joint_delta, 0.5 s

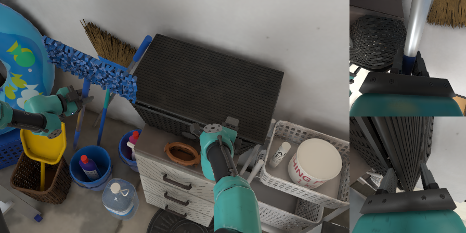R joints -19 32 102 60 -23 21, 702 -92 257, 86 11 -49, 49 6 87, 56. L joints 28 27 124 -58 -41 -15, 618 448 151, 85 -33 -41, 48 82 33, 23. Camera 182 -174 1227, 43 23 -87, 50 -87 1

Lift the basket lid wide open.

R473499574219344783499 L500500500499500501477
